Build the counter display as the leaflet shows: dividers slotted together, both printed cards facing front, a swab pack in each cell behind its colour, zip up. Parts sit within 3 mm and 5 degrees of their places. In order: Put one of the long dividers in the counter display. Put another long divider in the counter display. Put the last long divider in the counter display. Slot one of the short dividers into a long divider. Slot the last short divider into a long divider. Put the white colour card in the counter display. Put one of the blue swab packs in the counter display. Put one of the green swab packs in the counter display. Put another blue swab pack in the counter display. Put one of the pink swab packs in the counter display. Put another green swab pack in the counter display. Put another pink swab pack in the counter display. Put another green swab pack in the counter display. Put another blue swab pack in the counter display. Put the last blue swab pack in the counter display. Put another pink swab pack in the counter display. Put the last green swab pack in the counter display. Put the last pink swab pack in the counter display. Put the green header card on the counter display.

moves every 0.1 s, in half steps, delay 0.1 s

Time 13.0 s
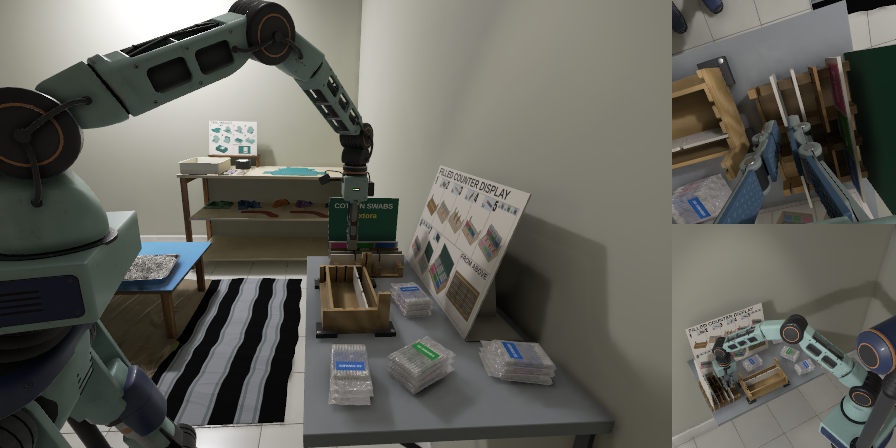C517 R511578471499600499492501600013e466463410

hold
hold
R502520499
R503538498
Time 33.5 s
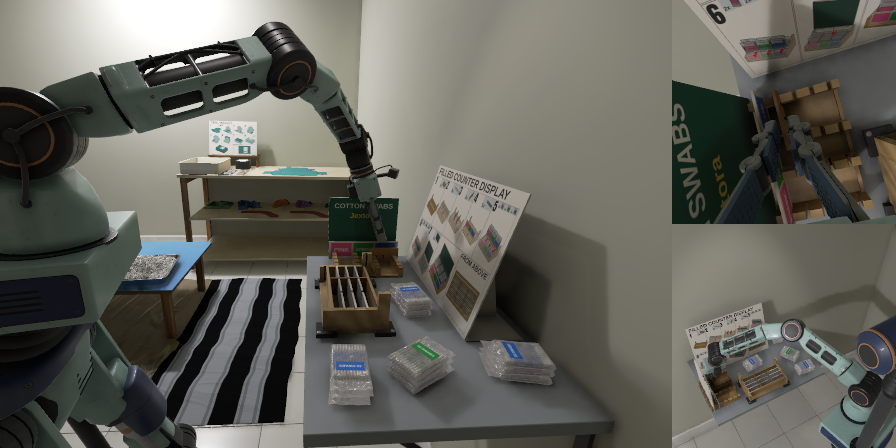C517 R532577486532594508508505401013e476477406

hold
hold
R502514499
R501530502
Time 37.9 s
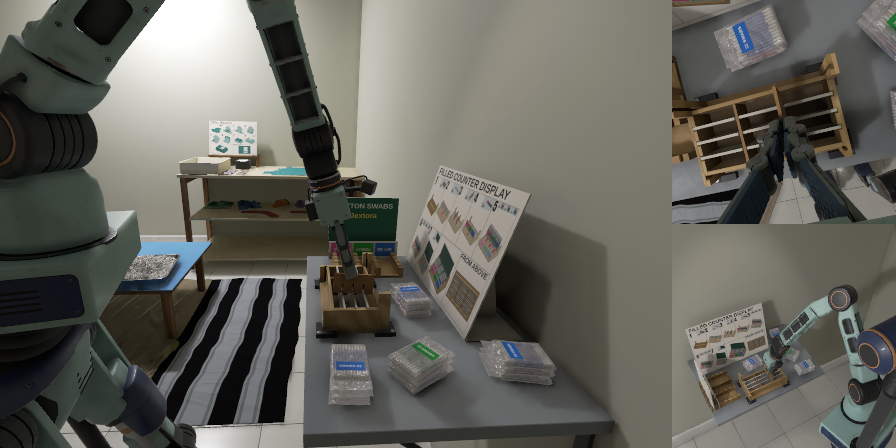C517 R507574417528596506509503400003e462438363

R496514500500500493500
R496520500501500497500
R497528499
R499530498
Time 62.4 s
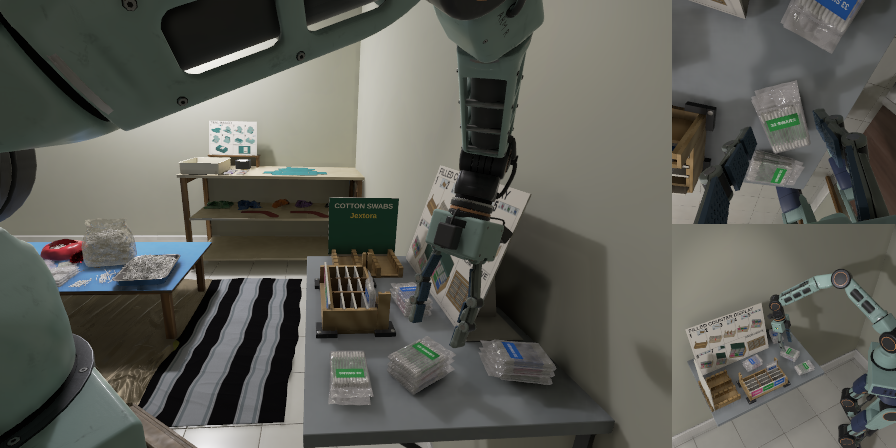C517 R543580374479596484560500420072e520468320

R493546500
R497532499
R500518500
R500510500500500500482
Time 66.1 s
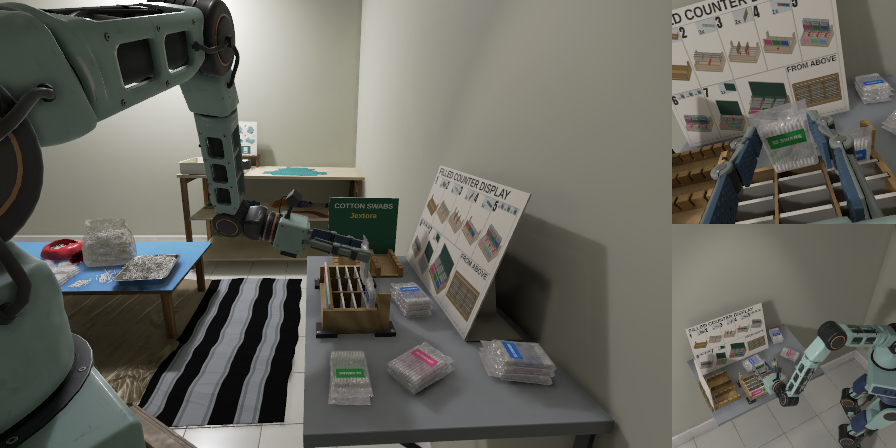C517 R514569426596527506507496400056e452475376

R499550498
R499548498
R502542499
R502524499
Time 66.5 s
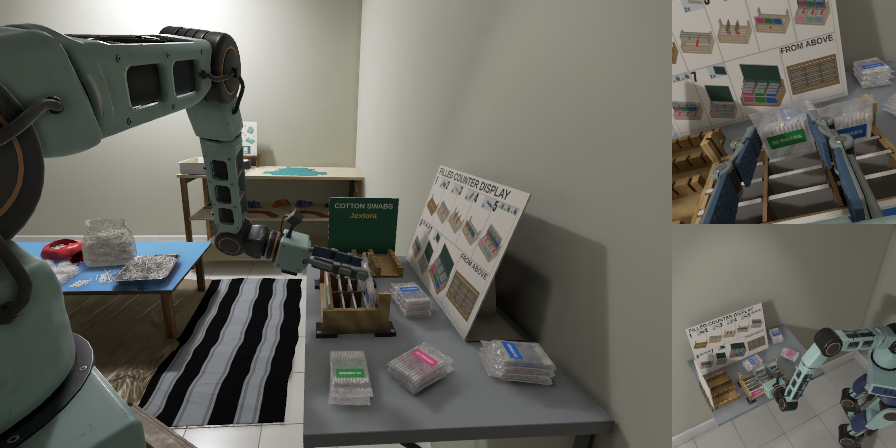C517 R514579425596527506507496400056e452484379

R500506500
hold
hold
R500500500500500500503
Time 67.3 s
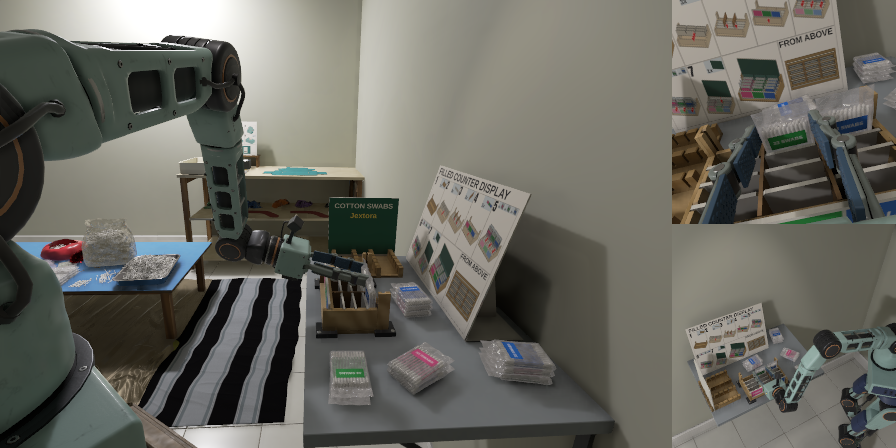C517 R514580425596527506507497400059e452484379

R478478495
R461470492
R469450477500502507500
R490434459499504517513
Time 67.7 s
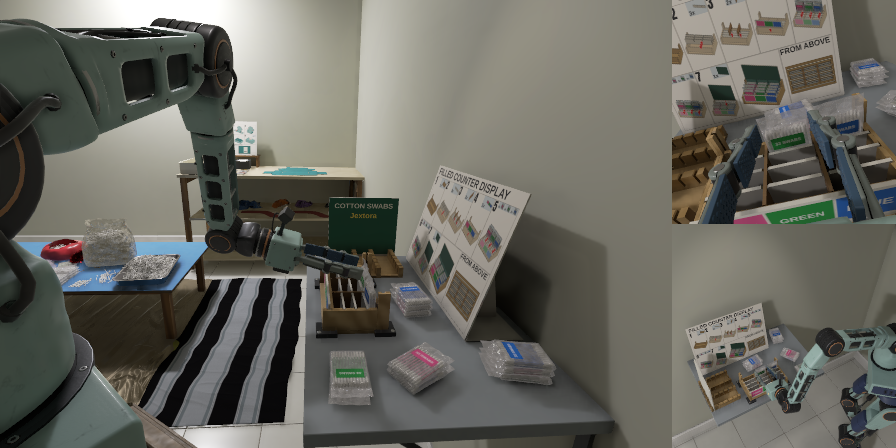C517 R507572423596529506507497400059e450475377

R528436437500506522500
R559452422500506522500e560398438
R580472417500508522500e567418438
R589486421501508521500e564436440
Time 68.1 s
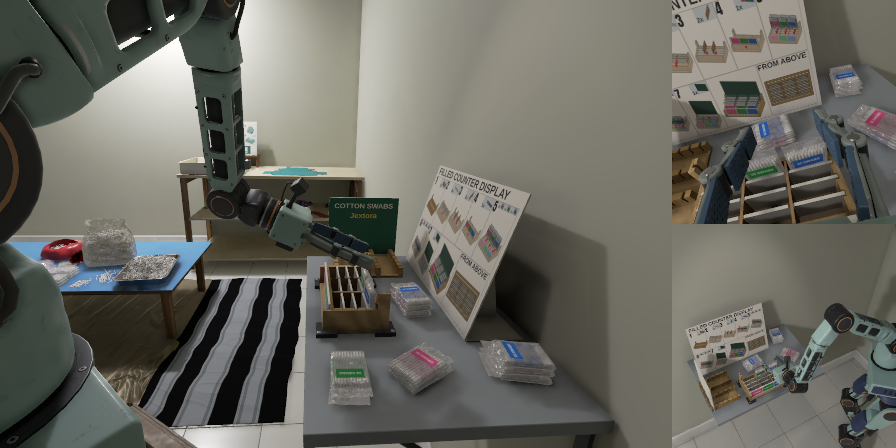C517 R518562407590544503504498400072e460453364

R591498427500506519500
R596508431499506517500
R598516434499506517500
R599522439499506517500
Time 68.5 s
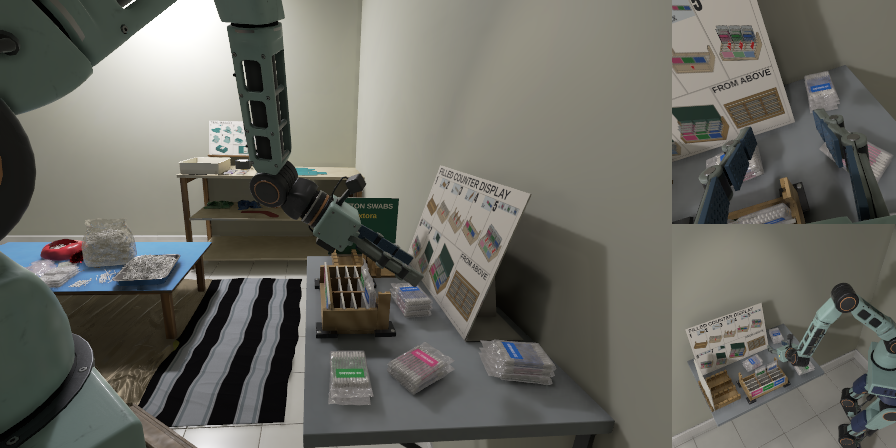C517 R535562393584555500500499400072e470446355

R600530441499506517500
R598536446501504516500
R597542452501504516500
R592544458500504514500
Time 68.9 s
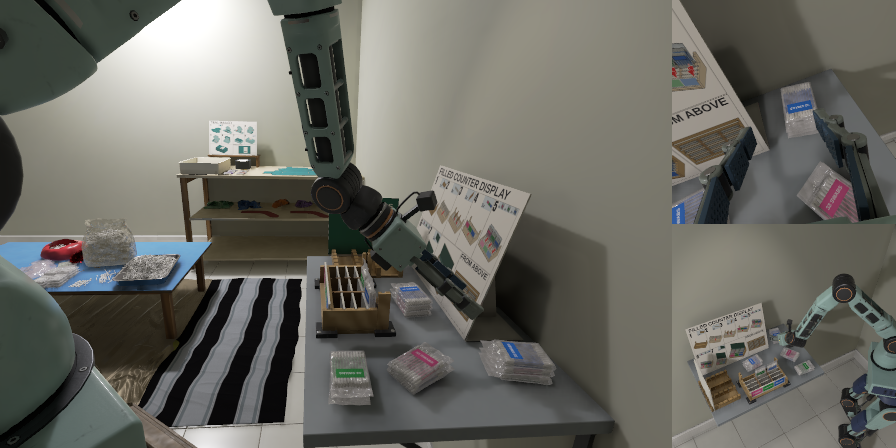C517 R559571378575566496496499400072e485447346

R571542466500504512500e554528484
R548536479501502509500
R523520492
hold
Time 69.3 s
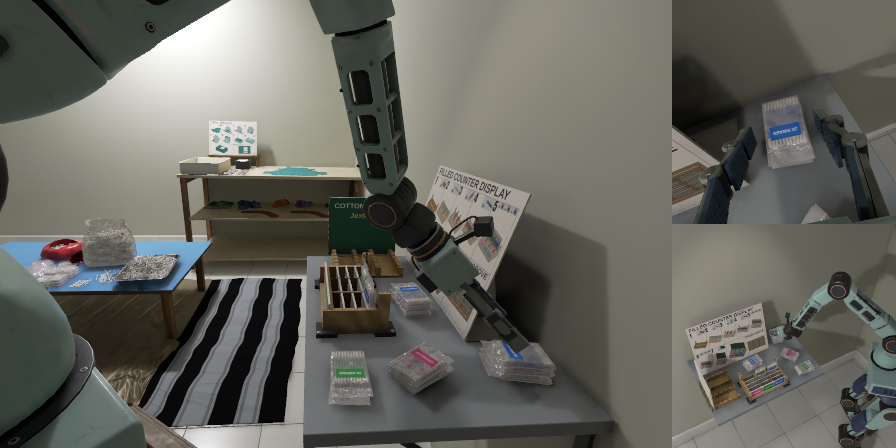C517 R571578373570571495494499400072e493451343

R500498500
hold
R501504502
R502522506500504500500
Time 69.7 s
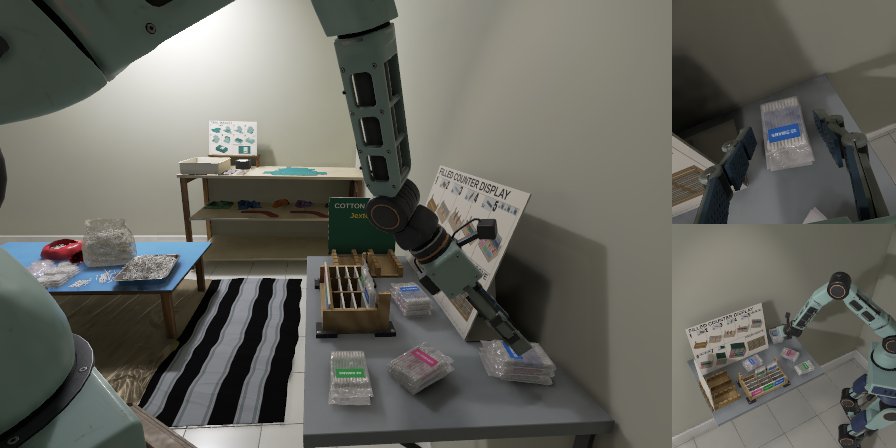C517 R571579373570571495494499400072e494452343

R502540511500506500500
R503544508
R501534502
R500520500500500500500
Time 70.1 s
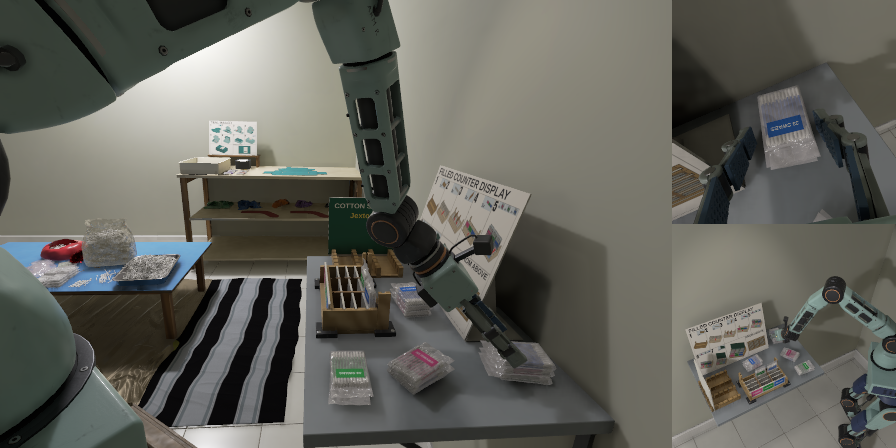C517 R571586374570571493491499400072e496458347

R498508501500500500482
R500504500
R500502500
hold
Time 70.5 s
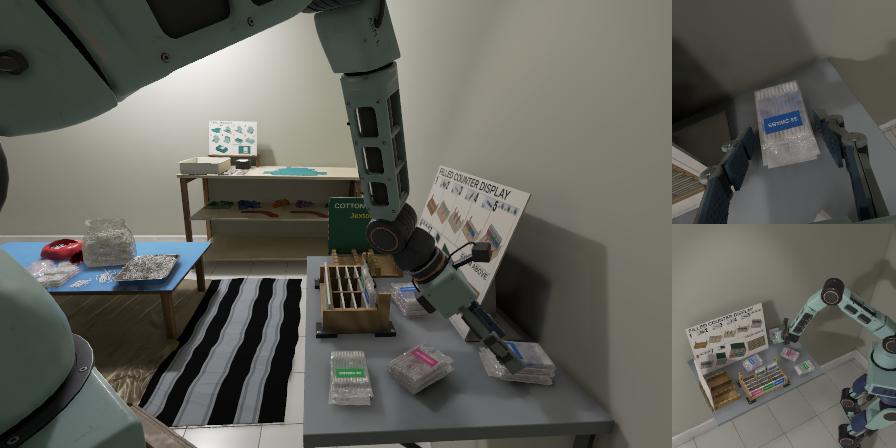C517 R571588374570571493491499400072e497460348

hold
hold
hold
hold
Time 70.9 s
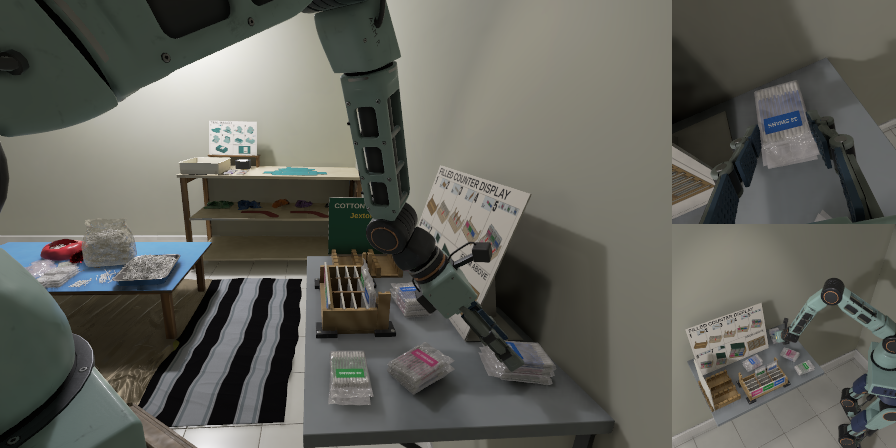C517 R571588374570571493491499400056e497460348

R500496500
R497478499503504501500
R493458500509510499500
R472454504529526498500
R447462506548542497500
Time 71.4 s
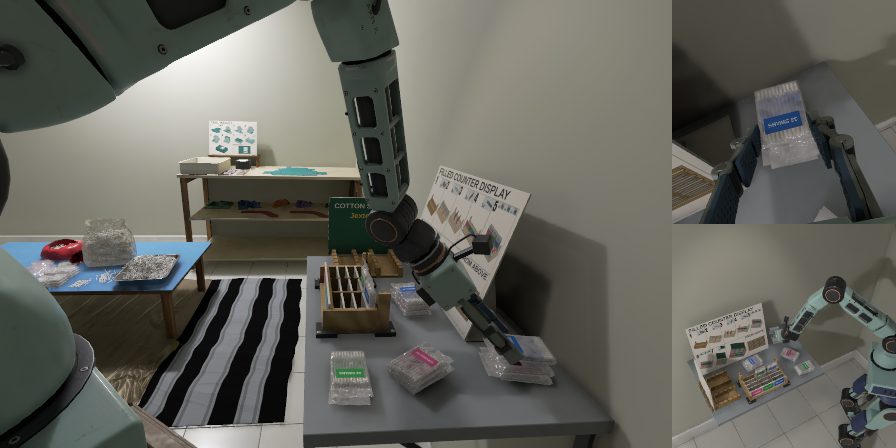C517 R570582374570571493485505401056e494454346

R426464510556552498500
R412464511557552499500
R407464515557552499500
R405464516557554499500
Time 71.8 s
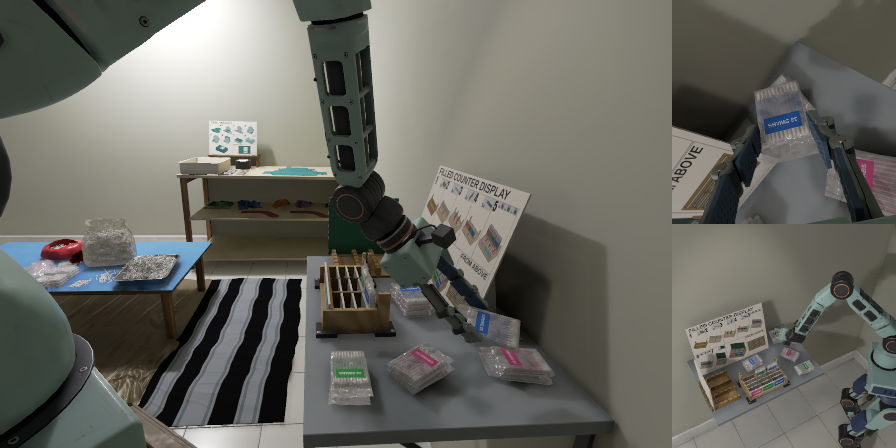C517 R555575377570571496455540420056e488447343

R407466517555554500500e464470492
R409468521555552500500e467474493
R414470522556554502500
R419472526556554502500
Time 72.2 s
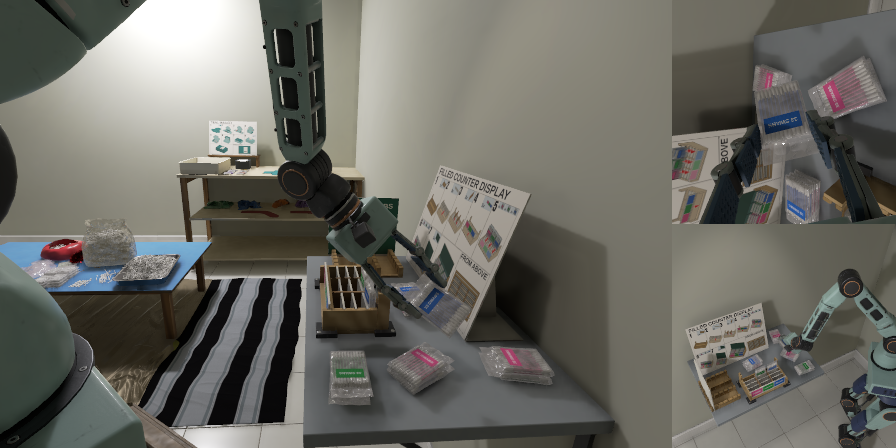C517 R532566382571571499431568475056e478438341

R426472529556554502500
R430476528556554502500
R440478529556552502500
R447482532557552504500
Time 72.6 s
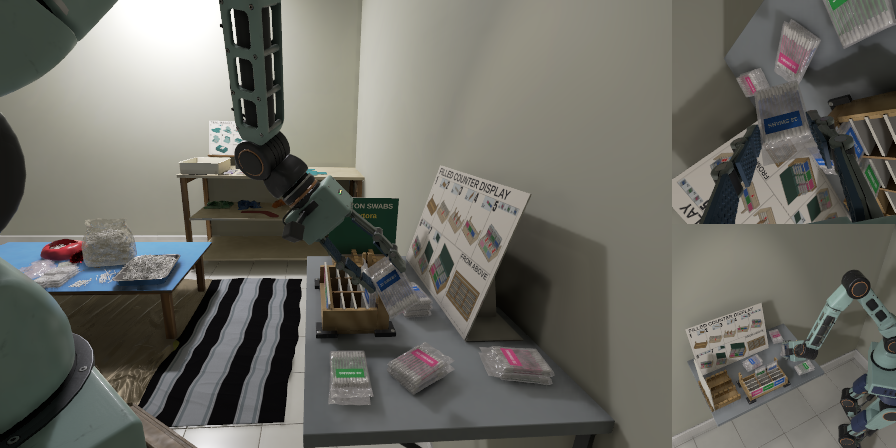C517 R517560388571570501433567533056e470435342

R455486534557552504500
R463488535557552504500
R473494539556552506500
R483500540555552508500
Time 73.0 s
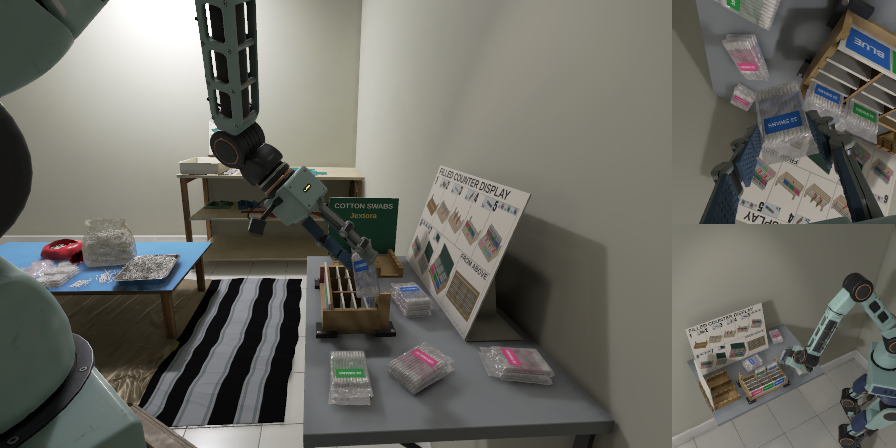C517 R508557396571571503457540581056e466436345

R495512541555552505500
R503522541551546505500
R507534533533528503500e512532530
R509538521513510501500
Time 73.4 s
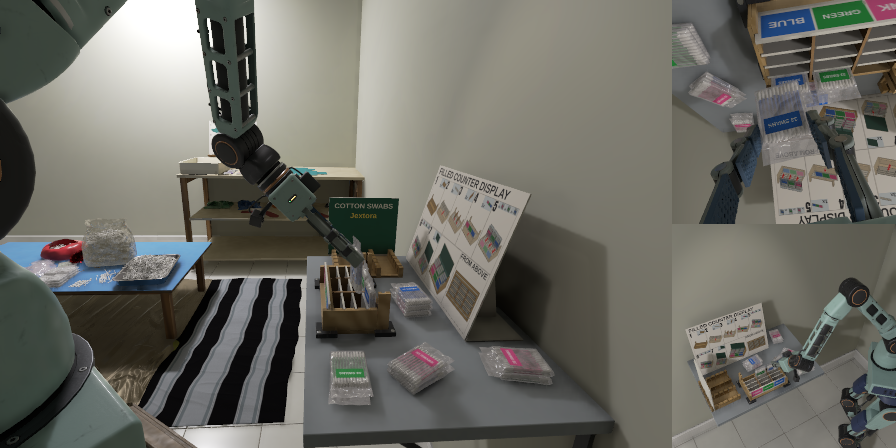C517 R507560405570571505490504599056e467441351

R506526510
hold
hold
R500500500
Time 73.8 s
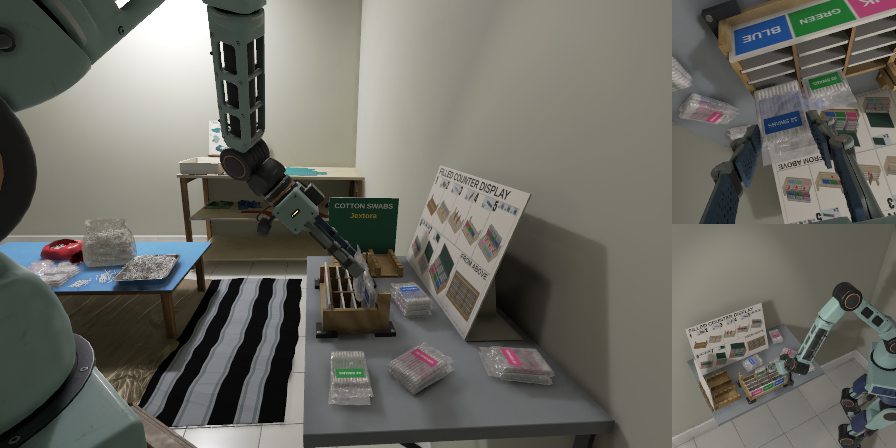C517 R508565407570571505492501600056e468444353

hold
R503508501
R507522500
R507538500
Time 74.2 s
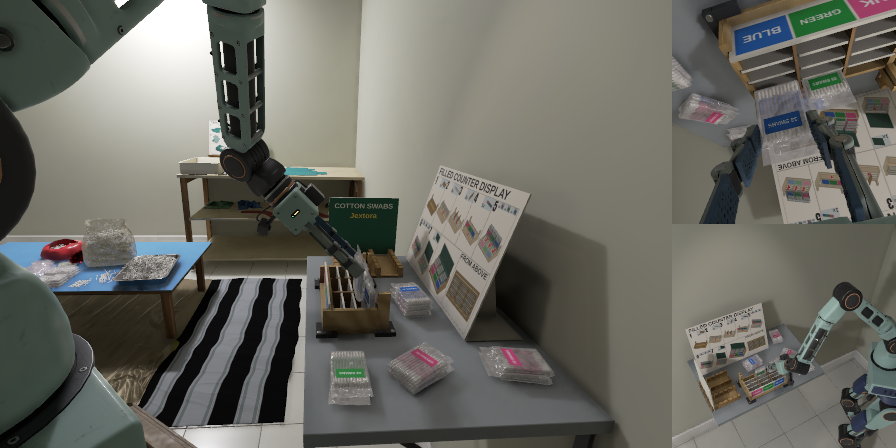C517 R509566407570571505492501600056e468445354

R503548501
R500550500
R500546500
R500532500
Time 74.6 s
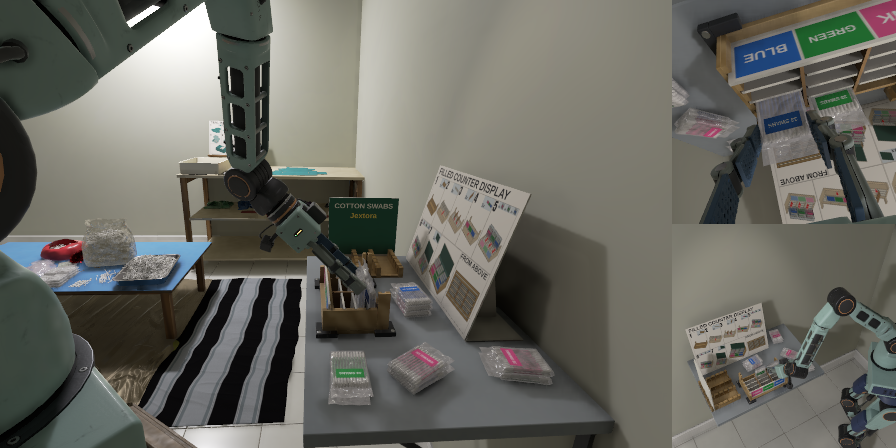C517 R509575407570571505492501600056e469450358

R499514498
hold
hold
hold
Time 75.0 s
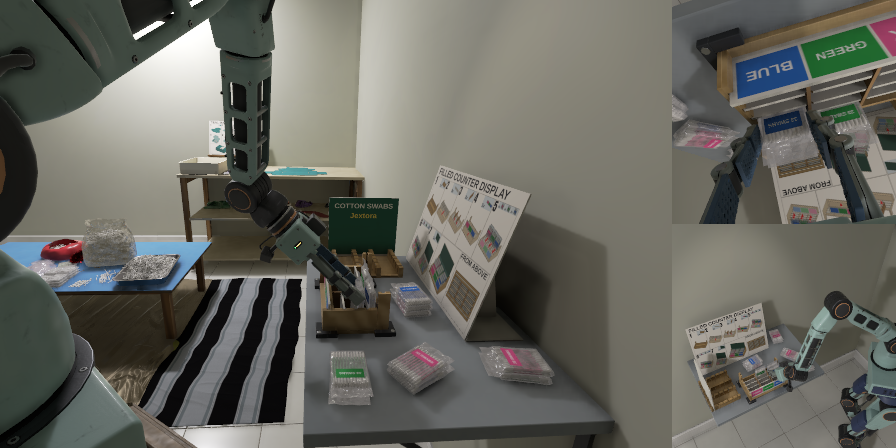C517 R509580407570571505492501600056e469453361

R500500500498502501506
hold
R501500502500500500500
hold
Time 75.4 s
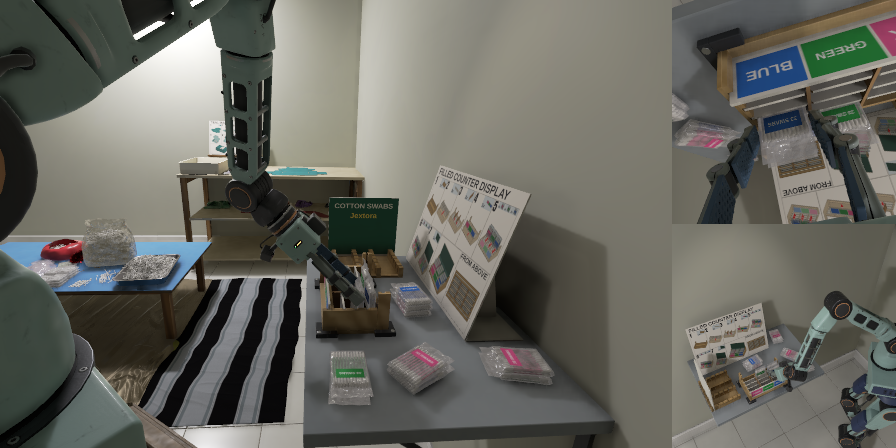C517 R509580407570571504492502600062e469453361

R492492498
R473476496
R469460489
R482444476499502503500
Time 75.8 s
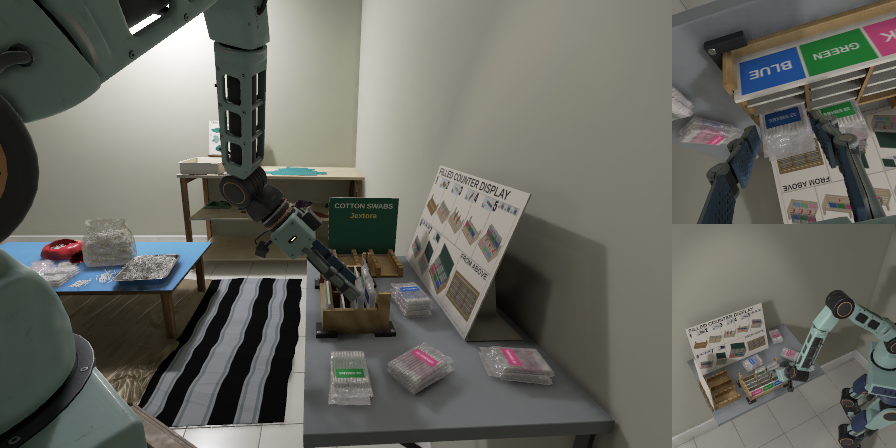C517 R506576407570571505492501600062e468451360

R514442460499504506510
R553450442500504507500
R582466435501506509500e537452431
R593478438499508510500e543466437
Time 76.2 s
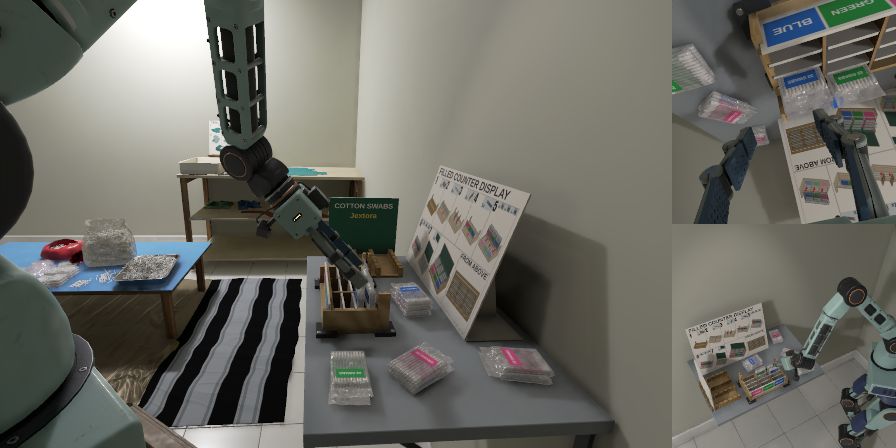C517 R514564394566575503495500600072e470437345

R598490442499506510500
R600500448499506510500
R601510454499506510500
R605520461500508507500
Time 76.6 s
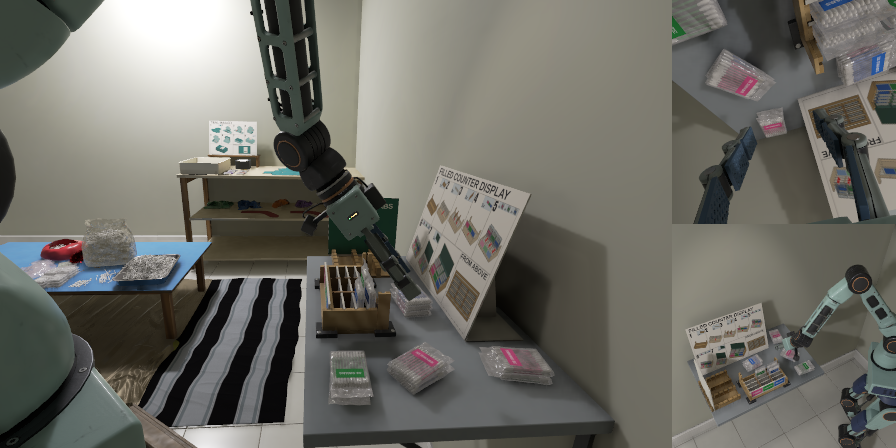C517 R535564382560580500500500600072e479435335

R606528465500508507500
R602536474499506510500
R601544480499506510500e571544492
R596550486501506509500e572554494
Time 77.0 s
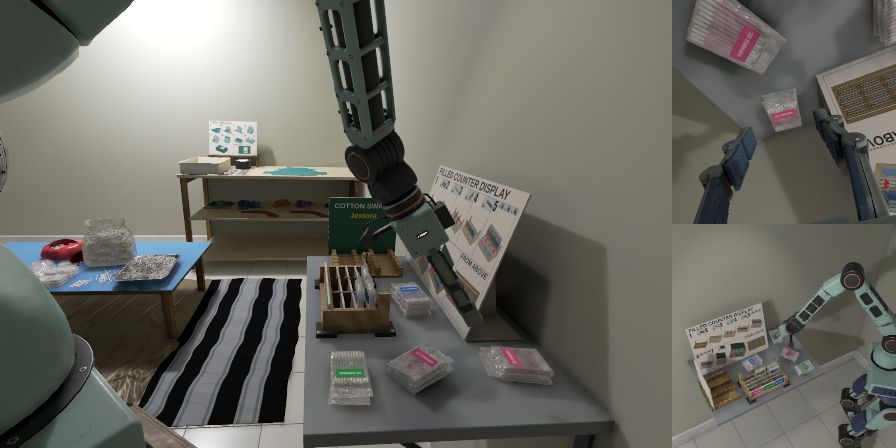C517 R555570376555584497505501600072e489440333

R582552490500506507500e563554498
R557544499502504506500e548548500
R533530503502502503500
hold
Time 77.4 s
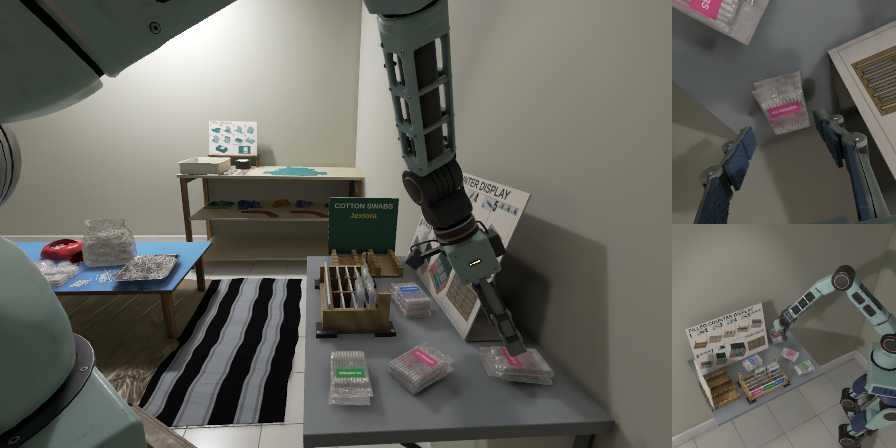C517 R572581374549587495509501600072e504453332

R501502502
R498500501
hold
R500512500
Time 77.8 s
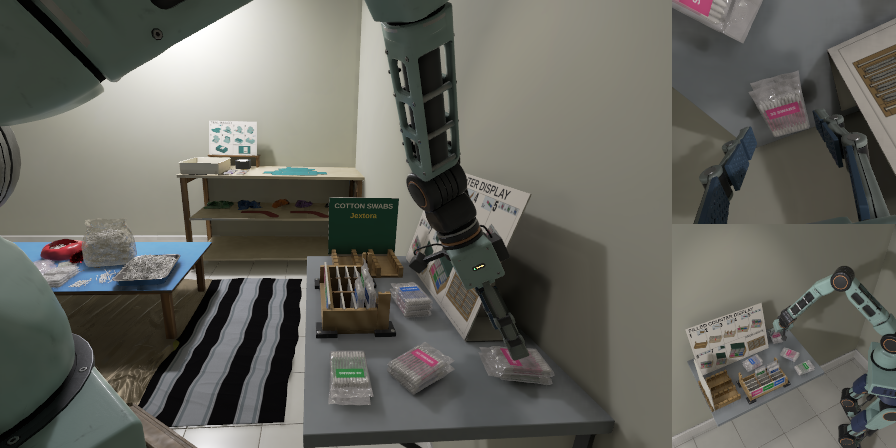C517 R572582374549587495509500600072e504453332

R500532500500496500500
R500544500500494500500
R500538500
R498524501
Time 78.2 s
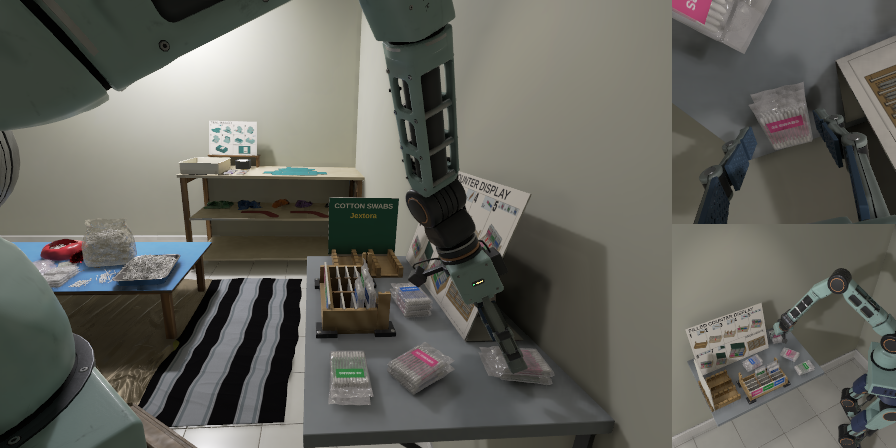C517 R572589374549587496506501600072e505456334

R498514501
R500506500500500500482
hold
hold
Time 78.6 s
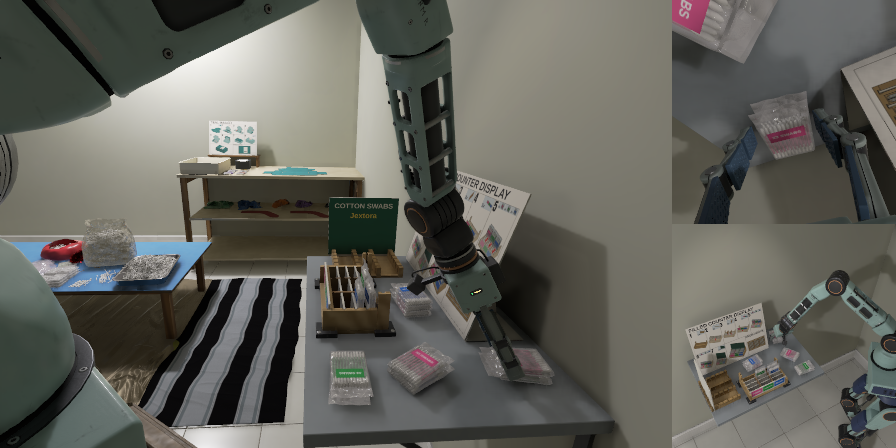C517 R572591374550587497506500600068e506459336

hold
hold
hold
R500486500
R499460498497498499500
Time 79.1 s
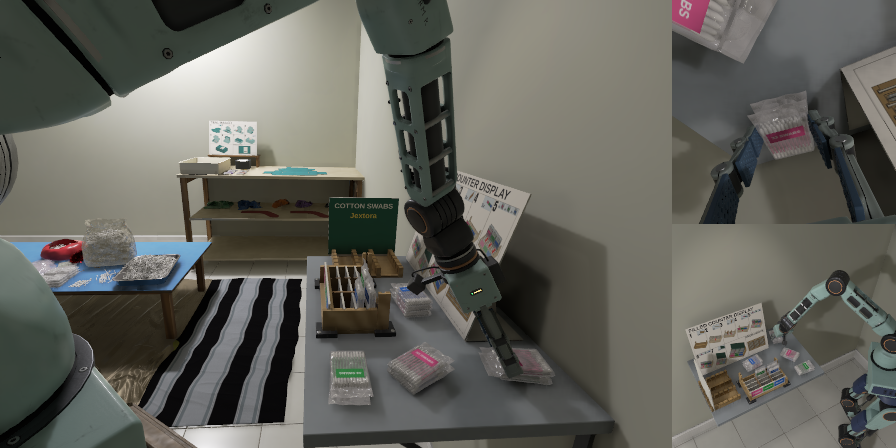C517 R572590374550587496506501600056e506458336

R493430497491484497500
R483406496480464494500e469436463
R469390496471450492500e456426457
R456390498466446491500e443424460
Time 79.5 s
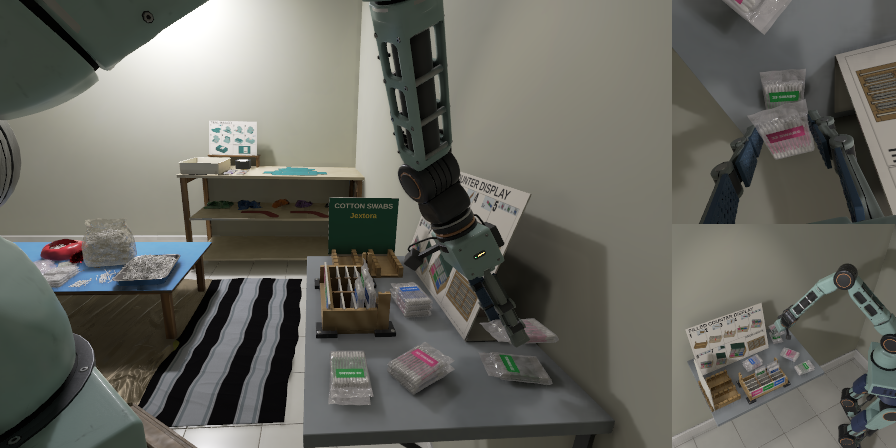C517 R568571373554584498482514597056e498444328

R444394502462444489500
R436400508459442488500
R432404516456440488500
R426408526452438488500
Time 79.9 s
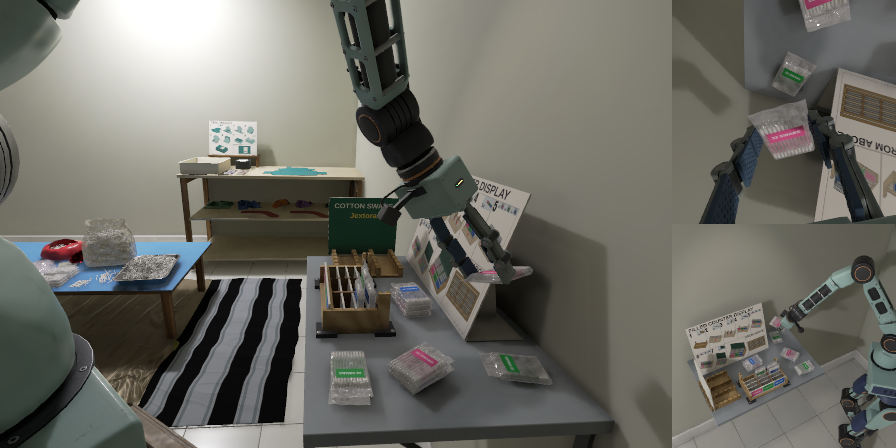C517 R555548375561579499445543572056e482430322

R426420533452440488500
R427430542451442486500
R430440550449444488500
R430450562448444486500
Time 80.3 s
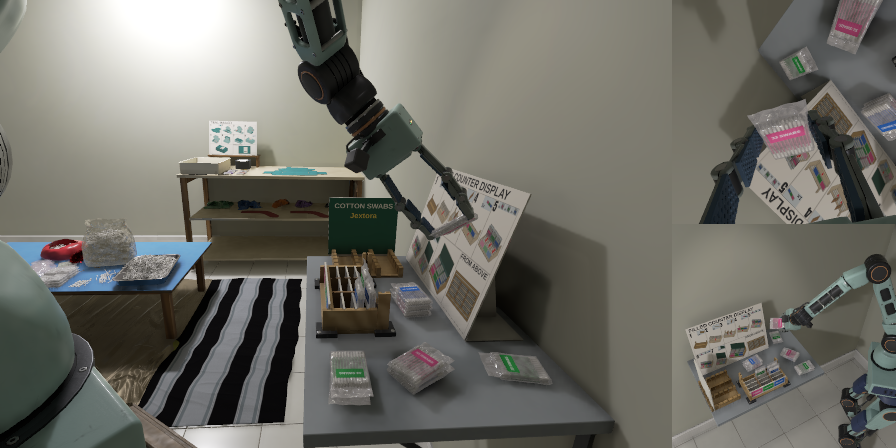C517 R541533383568574500429565528056e473424320

R435462568448446486500e491508527
R437472576445446485500e502516539
R440484581445446485500e504526554
R445496588445448485500
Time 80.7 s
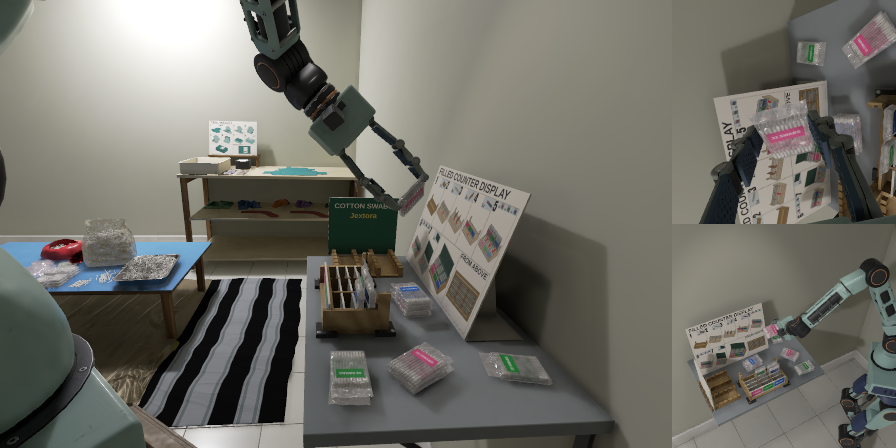C517 R527525399574567501436571470056e470426325

R450510592444450484500
R455524596444450484500
R460542597444454484500
R468558594444456484500
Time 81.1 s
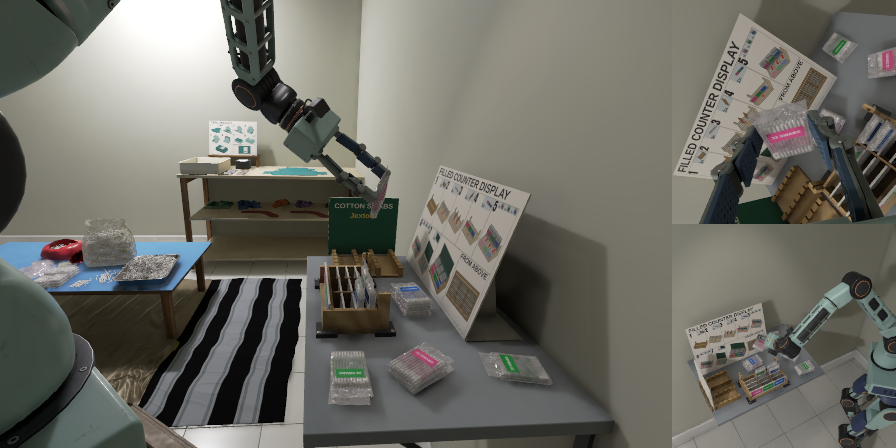C517 R516530422580559502468547418056e471440348

R474576588447458484500
R480592577451462486500
R486602559456468488500e488598570
R494606542462472489500e491594556
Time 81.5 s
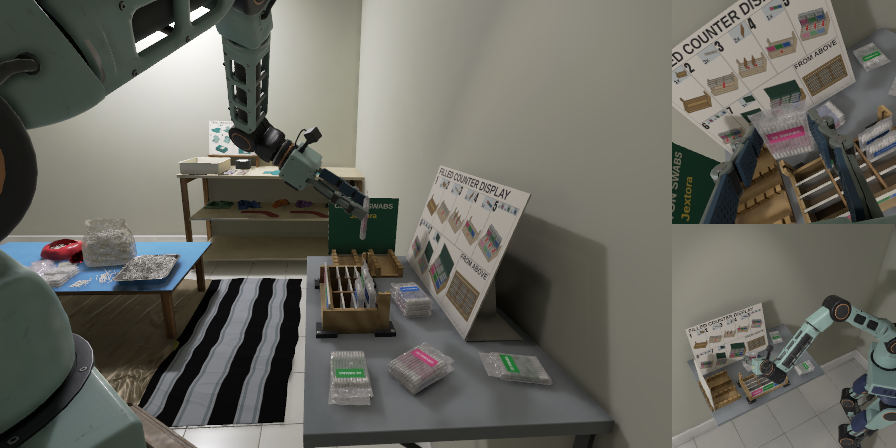C517 R512549439585553503496512401056e468462367

R499592524473478491500e492572539
R500568512484484494500
R500542504492490498500
R500518500
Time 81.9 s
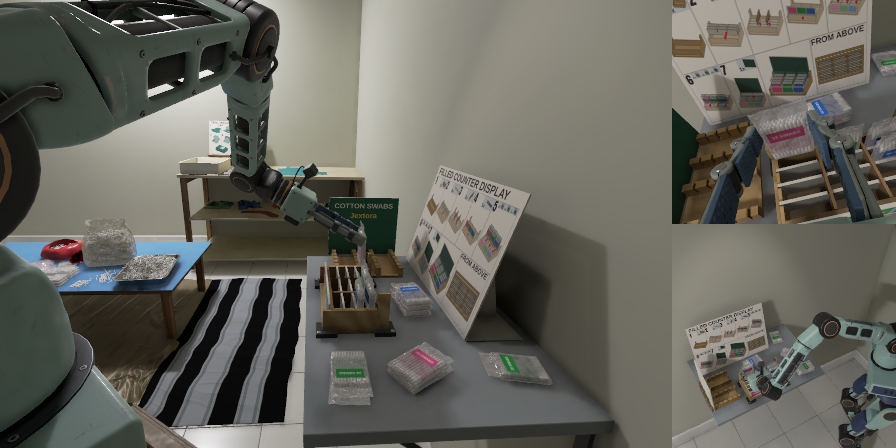C517 R511564443587550505507496400056e466473373

hold
hold
hold
R503516501
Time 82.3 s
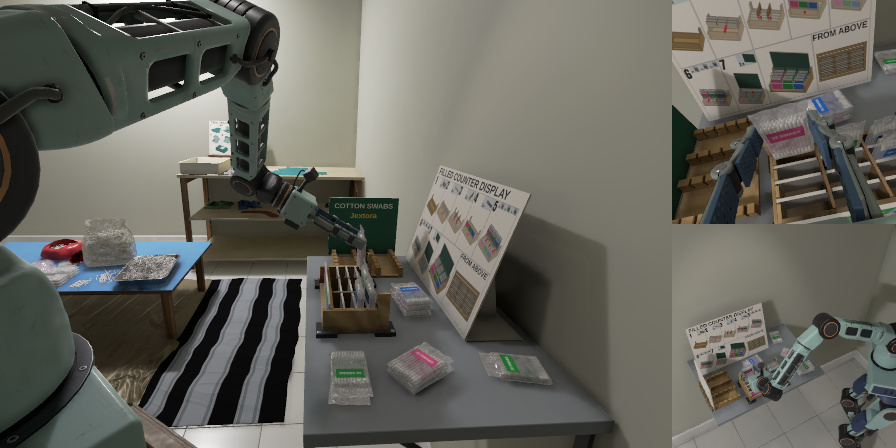C517 R511565443586550505508496400056e466474373

R503534501
R501548502
R500550500
R501550497
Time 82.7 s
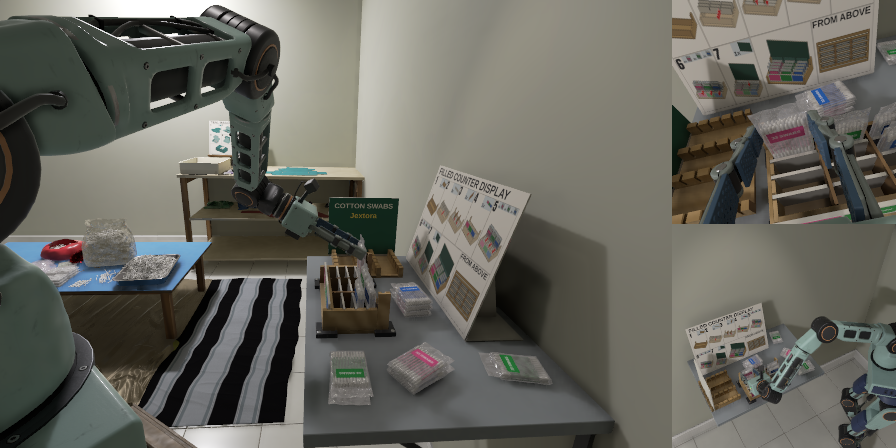C517 R512573443586550505508496400056e466478375

R501544497
R500524500
hold
R500500500
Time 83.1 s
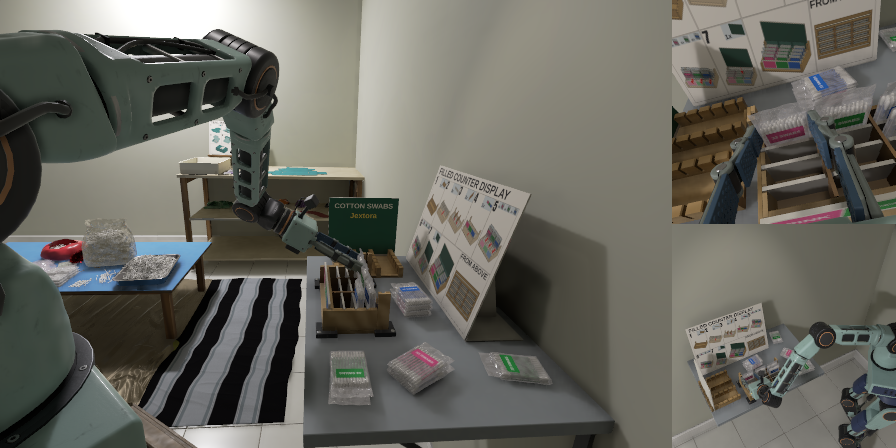C517 R512580443586550505508496400056e465485377

hold
R500500500500500500503
hold
hold
R500494500
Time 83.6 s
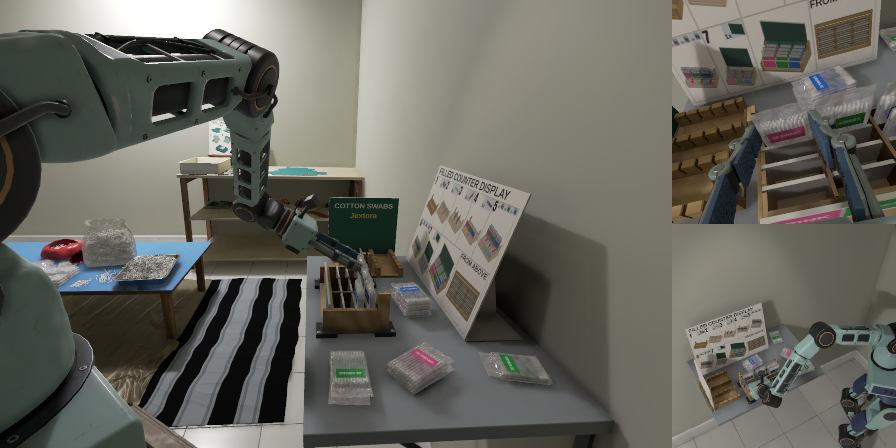C517 R512580443586550505508496400059e465484377

R496486498e508494497
R479478497e501484494
R463472491502502503500
R462464470514510515500
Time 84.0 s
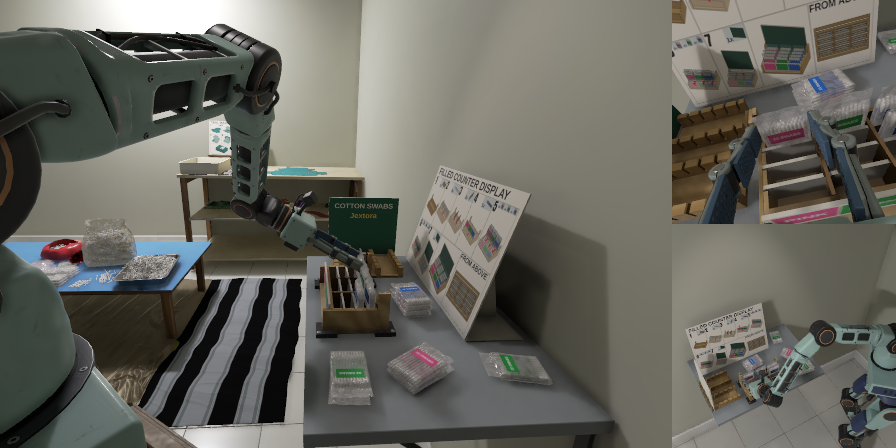C517 R509577442586550506508497400059e465480375

R474460448529520527513
R490464421539530534500
R497474402543538541500
R502484392540542543500e566402407
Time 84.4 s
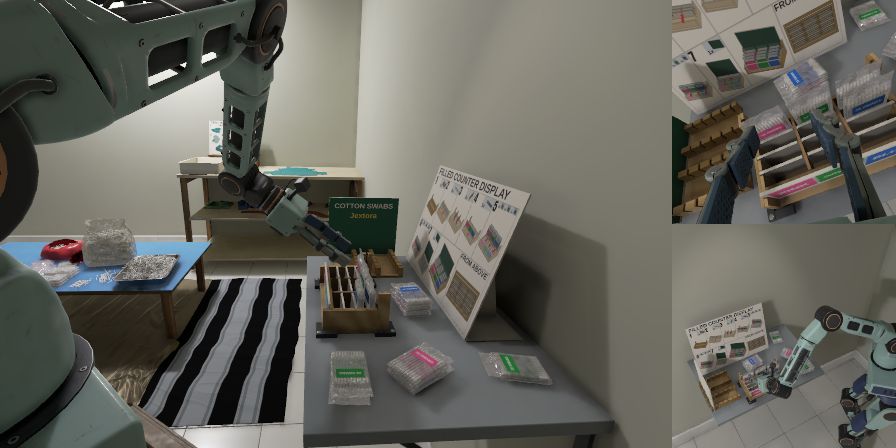C517 R503570432578563506494517402070e471465367

R505492385538544544500e564412399
R508500383534548545500
R508506383530550543500
R511514384525552543500
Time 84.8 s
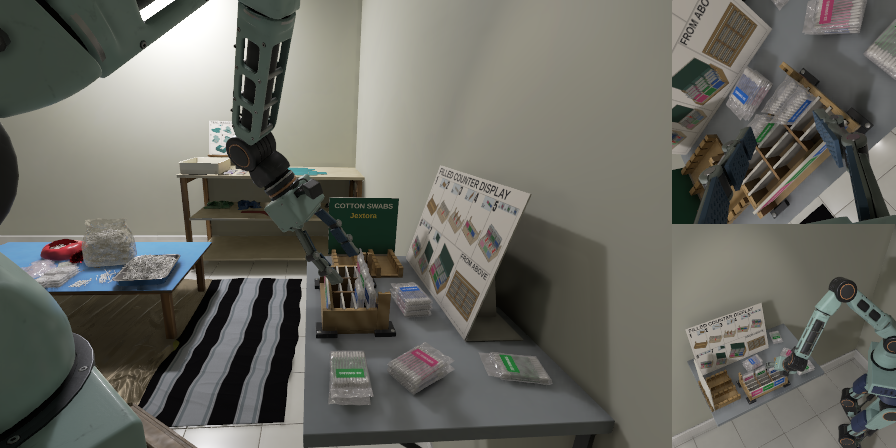C517 R503567407556582507455538419072e483445346

R510520386522552545500
R513526387519554545500
R515532386514556543500e543486408
R514540393509558544500e558506413
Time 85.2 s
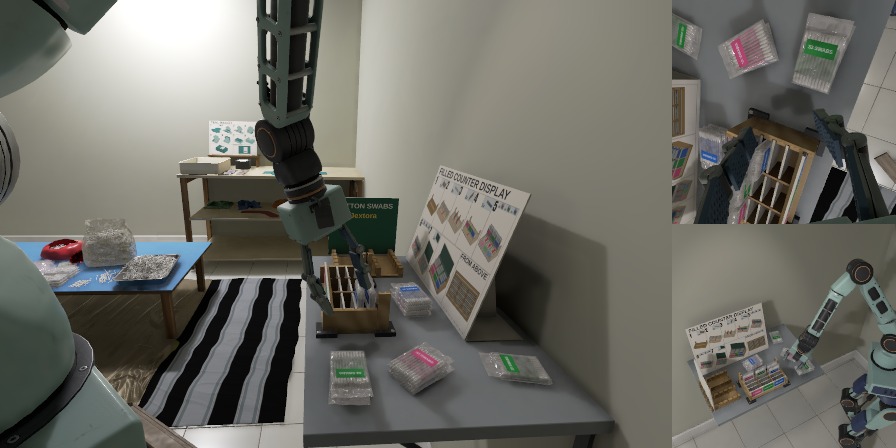C517 R505572379527596507414528456072e491434319

R515544402507558543500e566520417
R512540423503546534500e561526432
R509534447501532523500
R503522475500518512500
